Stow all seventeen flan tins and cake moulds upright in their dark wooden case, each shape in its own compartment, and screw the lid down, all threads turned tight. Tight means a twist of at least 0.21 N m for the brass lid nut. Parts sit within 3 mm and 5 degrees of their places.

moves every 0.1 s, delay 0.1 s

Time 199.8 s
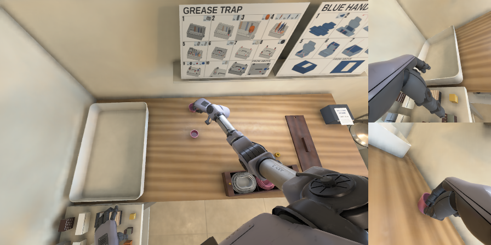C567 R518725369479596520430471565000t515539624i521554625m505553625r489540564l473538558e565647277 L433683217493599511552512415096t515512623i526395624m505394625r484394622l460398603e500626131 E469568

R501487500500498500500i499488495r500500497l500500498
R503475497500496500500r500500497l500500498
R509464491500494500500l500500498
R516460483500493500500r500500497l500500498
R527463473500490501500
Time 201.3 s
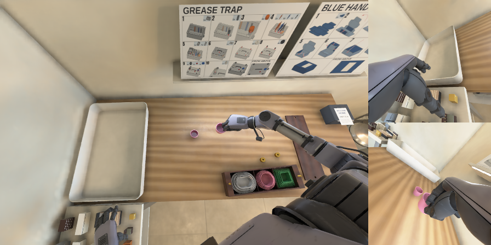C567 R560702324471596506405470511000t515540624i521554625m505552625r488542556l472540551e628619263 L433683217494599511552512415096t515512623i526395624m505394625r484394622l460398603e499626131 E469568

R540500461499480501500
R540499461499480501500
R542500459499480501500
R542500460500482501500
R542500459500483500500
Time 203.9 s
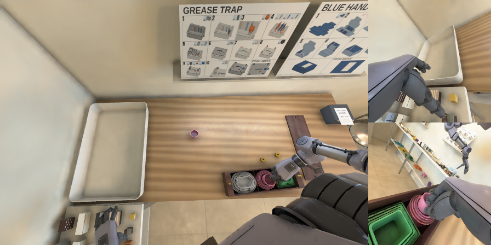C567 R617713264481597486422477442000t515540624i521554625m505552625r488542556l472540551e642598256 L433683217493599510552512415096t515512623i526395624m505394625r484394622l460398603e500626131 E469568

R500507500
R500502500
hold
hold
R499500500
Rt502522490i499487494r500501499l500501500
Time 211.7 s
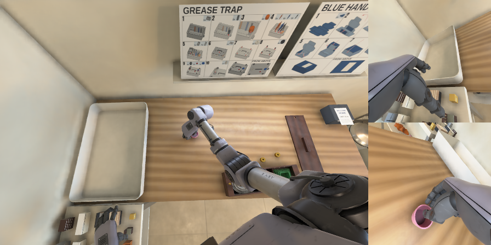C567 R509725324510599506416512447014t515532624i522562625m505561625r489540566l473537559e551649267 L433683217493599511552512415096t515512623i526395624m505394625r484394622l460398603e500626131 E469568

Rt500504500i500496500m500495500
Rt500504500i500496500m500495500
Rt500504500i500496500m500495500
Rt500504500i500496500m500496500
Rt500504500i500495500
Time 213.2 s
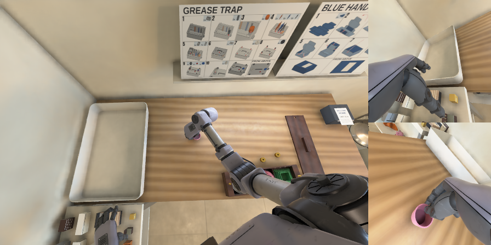C567 R513720319512599504405512471000t515541623i521553625m505551625r488541559l473538554e562653253 L433683217494599511552512415096t515512623i526395624m505394625r484394622l460398603e500626131 E469568

R516484484500540501500
R515484484500542501500
R515484483500541501500r500501499l500501499
R516483482500538501500
R517483482500534500500
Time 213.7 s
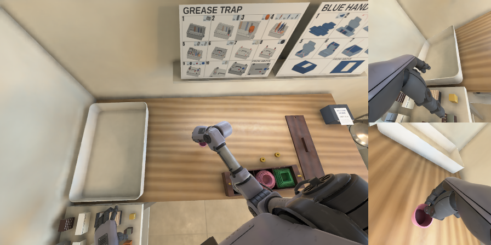C567 R521712311511599496407511535000t515541623i521553625m505551625r488542556l473539552e570653234 L433683217494599511552512415096t515512623i526395624m505394625r484394622l460398603e500626131 E469568

R515485485500525500500r500501500l500501499
R510489489500516500500
R506494494500508500500
hold
R500500501500500499500
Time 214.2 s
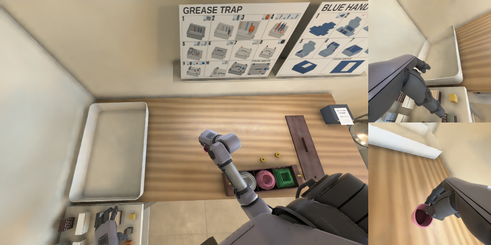C567 R527705304507599492429511569000t515541623i521553625m505551625r488543556l472540551e572649218 L433683217493599510552512415096t515512623i526395624m505394625r484394622l460398603e500626131 E469568

hold
R500500500
hold
B495497498
B486491494
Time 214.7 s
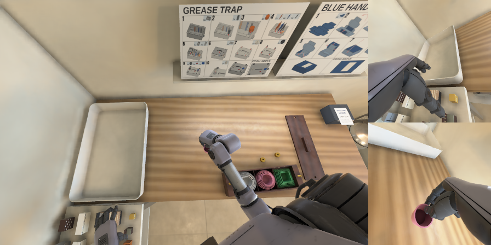C567 R528705304508599492429511569000t515541623i521553625m505551625r488543556l472540551e571649218 L433683217493599511552512415096t515512623i526395624m505394625r484394622l460398603e500626131 E469568

B475483490
B465477486
B457472483
B452469481
B447466479
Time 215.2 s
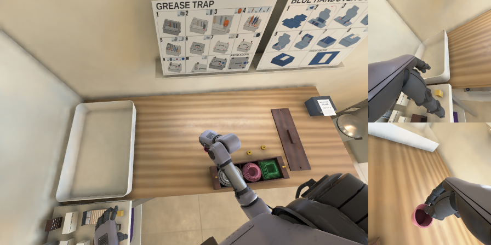C567 R534704299508599492429511570000t515541623i521553625m505551625r488543556l472540551e574648214 L438682213494599510551512415096t515512623i526395624m505394625r484394622l460398603e502625127 E469568

B444464478
B443463478
B446465479
B449468480
B456472482
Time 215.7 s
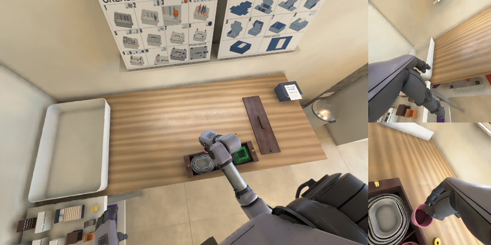C567 R538700301508599492430511570000t515541623i521553625m505551625r488543556l472540551e580644214 L442678215494599510550512414096t515512623i526395624m505394625r484394622l460398603e507621128 E469568

B462476484
B471481488
B480487492
B491494497
hold
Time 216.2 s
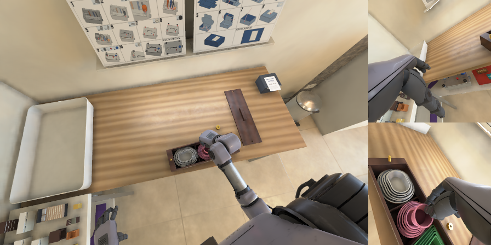C568 R529703300508599492429511569000t515541623i521553625m505551625r488543556l472540551e572648214 L433682213493599510552512415096t515512623i526395624m505394625r484394622l460398603e500625127 E469568

hold
hold
hold
hold
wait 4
R501506499504500503500
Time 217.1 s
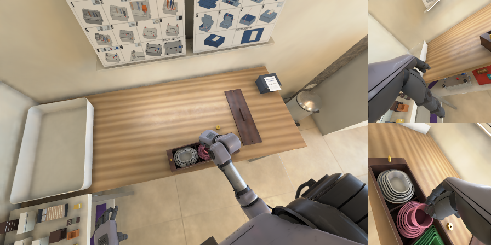C568 R528703301508599492429511569000t515541623i521553625m505551625r488543556l472540551e571648214 L432682214493599511552512415096t515512623i526395624m505394625r484394622l460398603e499625127 E469568

R502512498508500506500
R503518497507500505500
R502520498505500503500
R501518500
R501514499501500501500
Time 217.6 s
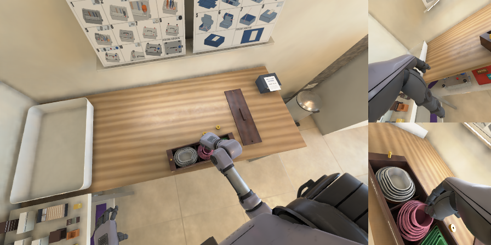C568 R528710300501600501428500570000t515541623i521553625m505551625r488543556l472540551e575646211 L432682214493599511552512415096t515512623i526395624m505394625r484394622l460398603e499625127 E469568

R500508500
hold
Rt502521491i499488495
hold
hold
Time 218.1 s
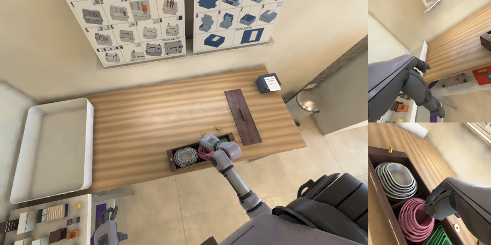C568 R528714300500600502428499570000t515541623i521553625m505551625r488543556l472540551e575646211 L432682214493599511552512415096t515512623i526395624m505394625r484394622l460398603e499625127 E469568

R499500500
hold
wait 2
Rt501511496i500494498m500494497
Rt500499500i500499500m500499500
Ri500501500m500501500
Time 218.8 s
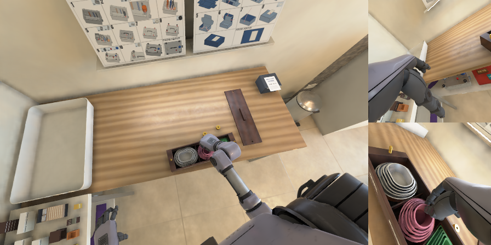C568 R528714300500600502428499570000t515541624i521553625m505551625r488543556l472540551e575646211 L432682214493599511552512415096t515512623i526395624m505394625r484394622l460398603e499625127 E469568

R500500500
Rt500500499i500502500m500501500
Ri500502500m500502500
Rt500495500i501506500m500506500
Rt500490501i501511501m500513500r500498504l500499504
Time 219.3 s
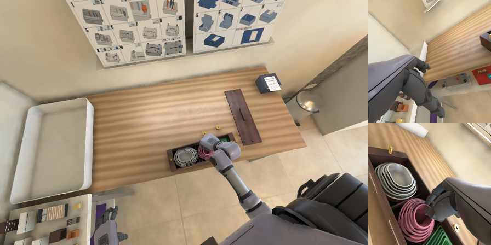C568 R528714300500600502428499570000t515539623i521555625m505553625r488543556l472540551e575646211 L432682214493599511552512415096t515512623i526395624m505394625r484394622l460398603e499625127 E469568

Rt500487501i502516500m500514500r500499505
Rt500491501i501516500r500499505l500499504
Rt500496500i501513499r500499505l500499504
Ri501506500r500499504l500499504
R501495501500501500500i500496501r500499504l500499503
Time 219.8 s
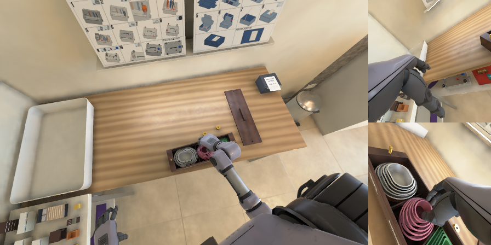C568 R528714300500600502428499570030t515526624i523574624m505568625r488541562l473539556e575646211 L432682214493599511552512415096t515512623i526395624m505394625r484394622l460398603e499625127 E469568

R503486503500504500500i499493501m500500501r500499502
R511482510500509500500
R523484520500514500500i500497500
R533488529500520500500
R538492533500526500500i500499500
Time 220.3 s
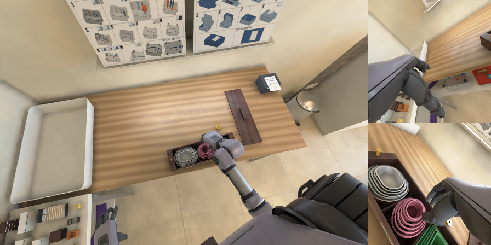C568 R533708305500600501437499578027t515526624i522569625m505568626r489540566l473538559e579646213 L432682214493599511552512415096t515512623i526395624m505394625r484394622l460398603e499625127 E469568

R538496533500530500500
R536499532500532500500
R534500530500534499500
R534500529500536499500
R532500528501537499500
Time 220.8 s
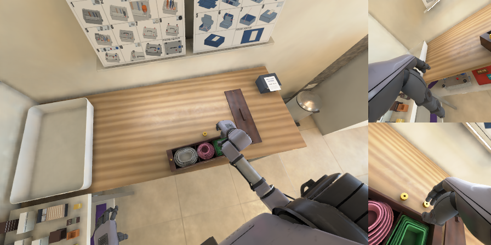C568 R552706321500600500486500599027t515526624i522568625m505568626r489540566l473538559e590646224 L432682214494599511552512415096t515512623i526395624m505394625r484394622l460398603e499625127 E469568

R531500527501537499500
R531500527500537499500
R531500527500536499500
R532500528500536499500
R533501529500536499500
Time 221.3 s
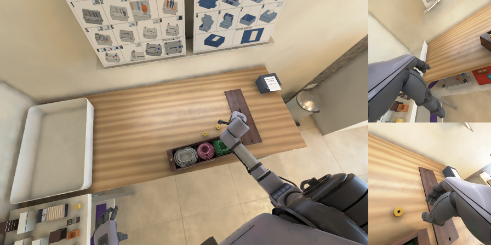C568 R570706337500600500556500583027t515526624i522568625m505568626r489540566l473538559e588648243 L432682214493599511552512415096t515512623i526395624m505394625r484394622l460398603e499625127 E469568

R534502530500534500500
R536504532500532500500
R537507532500530499500
R536512531499526499500
R528516524499520500500
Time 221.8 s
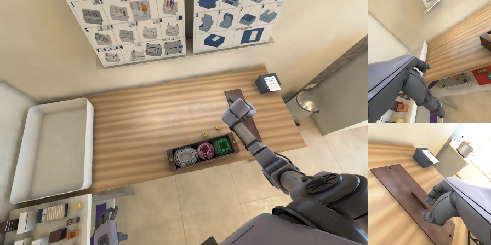C568 R587707352500600500591500542027t515526624i522568625m505568626r489540566l473538559e586645263 L432682214493599511552512415096t515512623i526395624m505394625r484394622l460398603e499625127 E469568

R517517514500513500500
R507515506500508499500
R502510501
R500504501500501500500
hold
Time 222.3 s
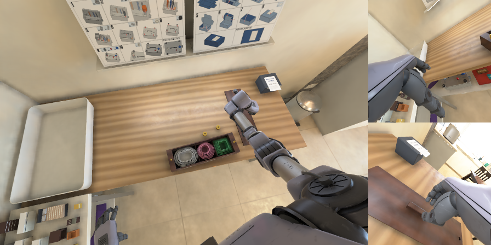C568 R596714359500600500598500520027t515526624i522568625m505568626r489540566l473538559e579642276 L432682214493599511552512415096t515512623i526395624m505394625r484394622l460398603e499625127 E469568

hold
hold
hold
R497491496500495500500t500501500i500499500m500497499
R491483492500490500500t500504500i500496500m500494499
R483482483500484500500
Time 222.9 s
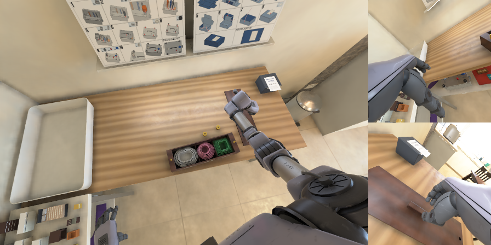C567 R595712359500600500597500525025t515526624i522567625m505566625r489540566l473538559e582643272 L432682214493599511552512415096t515512623i526395624m505394625r484394622l460398603e499625127 E469568

R473484475500479500500t500504500i500496500m500496500
R468489470499474500500t500503500i500496500m500496500
R467494469499471500500t500503500i500496500m500496500
R469497472500469500500t500504500i500495500m500496500
R470499472500468501500t500504500i500495500m500496500
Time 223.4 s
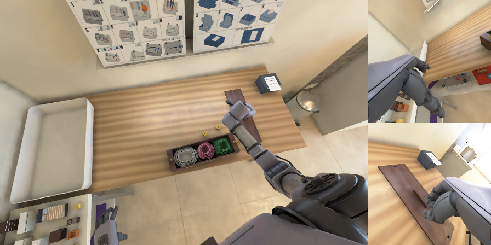C568 R582706347501600500581500559014t515532624i522561625m505559625r489540566l473538559e588646255 L432682214493599510552512415096t515512623i526395624m505394625r484394622l460398603e499625127 E469568

R470500473500466501500t500504500i500495500m500496500
R472500475500465501500t500504500i500495500m500496500
R473500476500464501500t500504500i500495500m500495500
R474500476500463501500t500504500i500495500
R474501475500463501500t500504500
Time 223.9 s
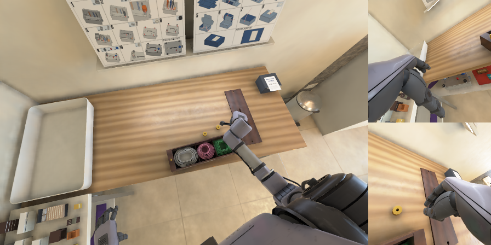C568 R566705332501600500526500597000t515538624i521553626m505552625r489540566l473538559e594646233 L432682214493599510552512415096t515512623i526395624m505394625r484394622l460398603e499625127 E469568

R474501475500463501500t500504500
R473500475500464501500t500504499i500497499m500498499
R472500475499464501500t501512495i499493497m500494497r500500498l500500499
R471501475499466500500t500504498i500497498m500498499r500500497l500500497
R470501473500466501500i500497499r500500497
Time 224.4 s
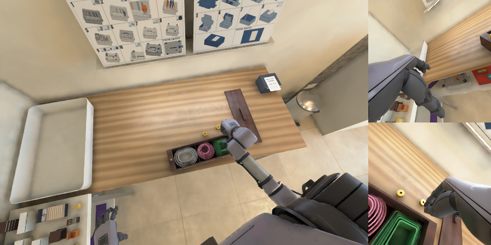C568 R553705320501600500468500595000t515541624i521551626m505549624r489540565l473538559e597643225 L432682214493599510552512415096t515512623i526395624m505394625r484394622l460398603e499625127 E469568

R468501471500468501500r500500497l500500498
R467501470499470501500r500501498l500501498
R466501471499474501500r500501498
R468501472499478501500t501504499
R476503478499484501500
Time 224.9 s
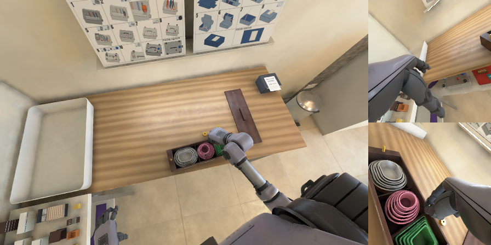C568 R536706305501600501423500563000t515541624i521551626m505549624r489541561l473538555e590645219 L432682214493599510552512415096t515512623i526395624m505394625r484394622l460398603e499625127 E469568

R483503485499489501500
R491502493499494500500
R496501497
R499501499500499500500
hold
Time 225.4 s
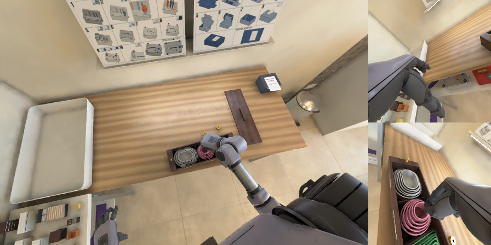C568 R529707298501600500413501549000t515541624i521551626m505549624r488541560l473539555e583646215 L432682214493599511552512415096t515512623i526395624m505394625r484394622l460398603e499625127 E469568

hold
hold
R500510500
R500519500
R499521500
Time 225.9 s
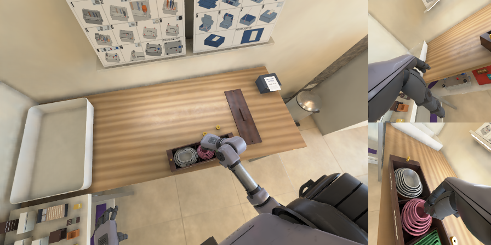C568 R529709298500600500412500548000t515541624i521551626m505549624r488541560l473539555e582646215 L432682214493599511552512415096t515512623i526395624m505394625r484394622l460398603e499625127 E469568

R500517500
R502510499
R504504498
R506500497
R508500496
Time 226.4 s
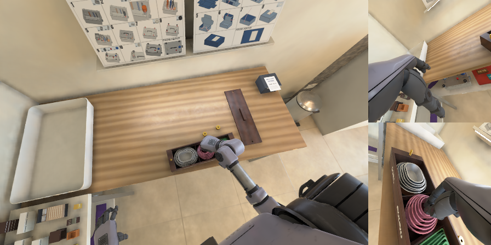C568 R529715297500600500412500548000t515541624i521551626m505549624r488541560l473539555e582646216 L432682214493599511552512415096t515512623i526395624m505394625r484394622l460398603e499625127 E469568

R509500495
R509500495
R507500496
R505500497
R504500498
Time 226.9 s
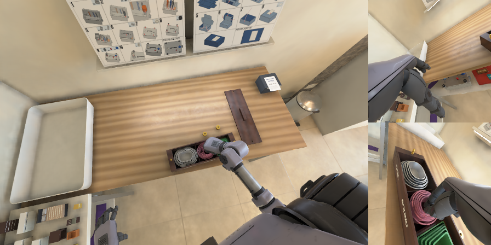C568 R534715295500600500412500548000t515541624i521551626m505549624r488541560l473539555e587645215 L432682214493599511552512415096t515512623i526395624m505394625r484394622l460398603e499625127 E469568

R503500498
hold
hold
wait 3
R501500500
R502500500
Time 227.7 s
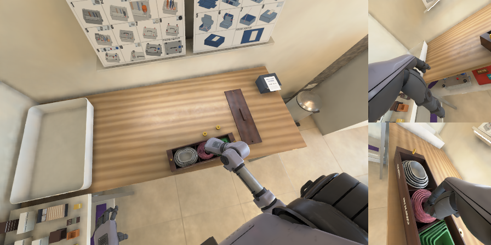C568 R534715294500600500412500548000t515541624i521551626m505549624r488541560l473539555e588644214 L432682214493599511552512415096t515512623i526395624m505394625r484394622l460398603e499625127 E469568

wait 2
Rt500503499i500498499
hold
R498500501
R496500502
R493500504i500497499
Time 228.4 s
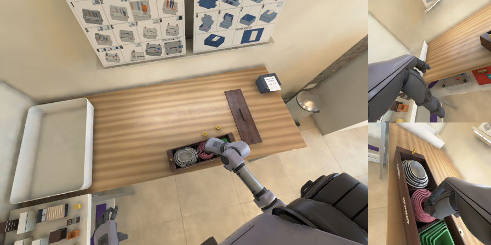C568 R534715294500600500412500548000t515541624i521552626m505549624r488541560l473539555e588644214 L432682214493599511552512415096t515512623i526395624m505394625r484394622l460398603e499625127 E469568

R491500504
R491500505
R491500505
R492500504
R493500503
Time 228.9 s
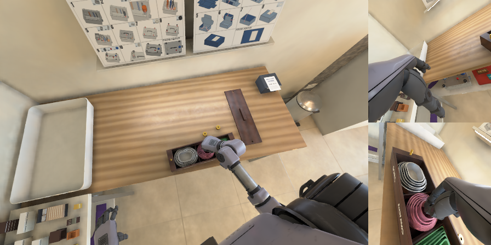C568 R530715297500600500412500548000t515541624i521551625m505549624r488541560l473539555e584646216 L432682214493599511552512415096t515512623i526395624m505394625r484394622l460398603e499625127 E469568

R495500503
R497500502
hold
hold
hold
hold
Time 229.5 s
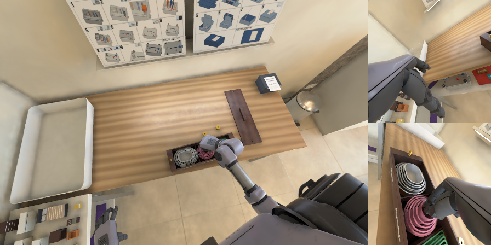C568 R528715298500600500412500548000t515541624i521551625m505549624r488541560l473539555e581647217 L432682214493599511552512415096t515512623i526395624m505394625r484394622l460398603e499625127 E469568

hold
R501500499
R503500498
R505500497
R507500497
R508501496
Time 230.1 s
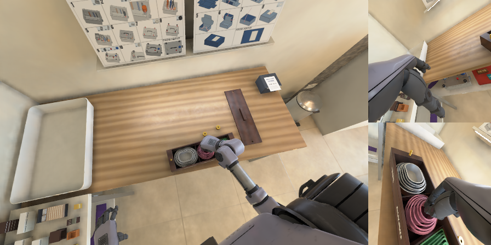C568 R529715297500600500412500548000t515541624i521551625m505549624r488541560l473539555e582646216 L432682214493599511552512415096t515512623i526395624m505394625r484394622l460398603e499625127 E469568

R508500496
R508500496
R508500496
R507500496
R505500497
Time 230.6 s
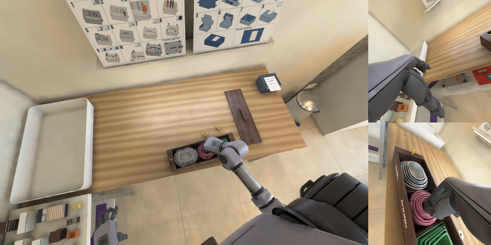C568 R533715295500600500412500548000t515541624i521551625m505549624r488541560l473539555e587645215 L432682214493599511552512415096t515512623i526395624m505394625r484394622l460398603e499625127 E469568

R504500498
R503500499
Rt501503499
hold
hold
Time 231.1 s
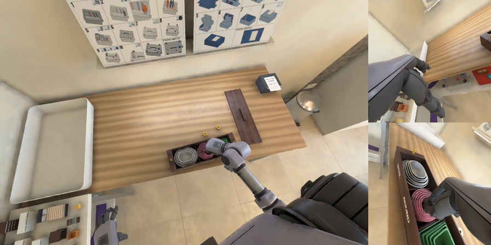C567 R535715294500600500412500548000t515542624i521552626m505550624r488541560l473539555e589644214 L432682214493599511552512415096t515512623i526395624m505394625r484394622l460398603e499625127 E469568

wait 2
R498500500
R496500500
R493500501
R491500503
R490500504
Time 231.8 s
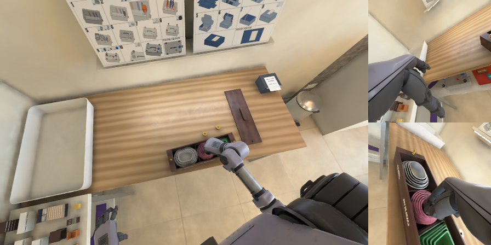C568 R533715294500600500412500548000t515541624i521552626m505550624r488541560l473539555e587644214 L432682214493599511552512415096t515512623i526395624m505394625r484394622l460398603e499625127 E469568

R491500504
R492500504
R494500504
R495500503
R496500502
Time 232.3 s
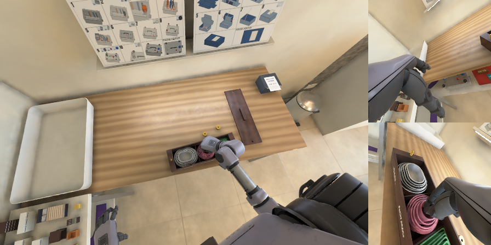C568 R529715296500600500412500548000t515541624i521552626m505549624r488541560l473539555e582646215 L432682214493599511552512415096t515512623i526395624m505394625r484394622l460398603e499625127 E469568

hold
R499500501
hold
hold
hold
hold
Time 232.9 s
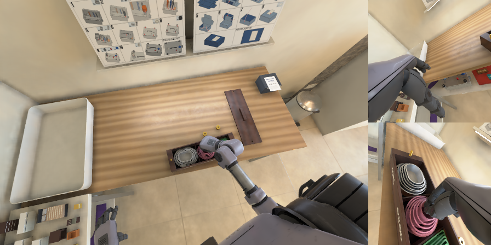C568 R528715297500600500412500548000t515541624i521552626m505549624r488541560l473539555e581647216 L432682214493599511552512415096t515512623i526395624m505394625r484394622l460398603e499625127 E469568

hold
R499500500
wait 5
R501500499
R503500499
R506500498
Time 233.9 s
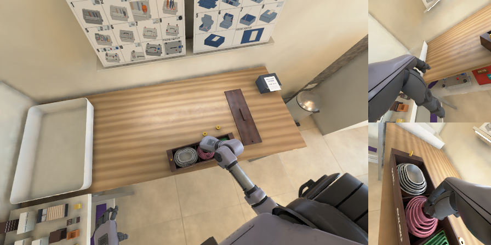C568 R528715297500600500412500548000t515541624i521552626m505549624r488541560l473539555e581647216 L432682214493599511552512415096t515512623i526395624m505394625r484394622l460398603e499625127 E469568

R508500498
R507500498
R506500498
R504500498
R504501498
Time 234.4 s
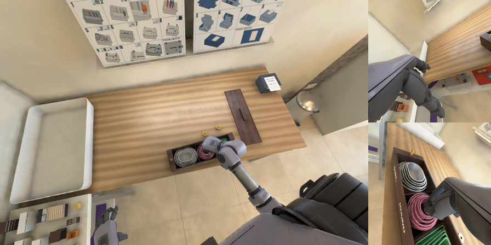C568 R532715296500600500412500548000t515541624i521552626m505549624r488541560l473539555e585645215 L432682214493599511552512415096t515512623i526395624m505394625r484394622l460398603e499625127 E469568

hold
R501500499
hold
hold
hold
